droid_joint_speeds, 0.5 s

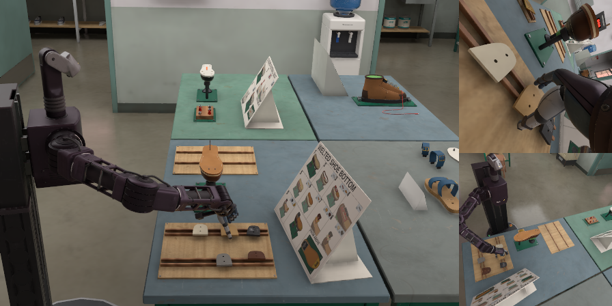R joints 85 57 -104 80 124 -41 -81, 560 -245 21, 29 -5 -95, 19 98 1, 77, tips 13 -5 104, 20 84 105, 5 84 105, -9 34 55, -18 33 50. Torso joints 597. Base. Camera 137 -1671 970, 26 87 -41, 96 -27 2

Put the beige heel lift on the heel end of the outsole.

[-0.01, 0.00, 0.00, -0.01, 0.00, 0.00, -0.01, 0.17, 0.000, 0.012, 0.000, 0.000, -0.011, 0.000, 0.000, -0.010, 0.000, 0.000, 0.000, 0.000, 0.000, 0.000, 0.000, 0.000, 0.000, 0.000, 0.000]
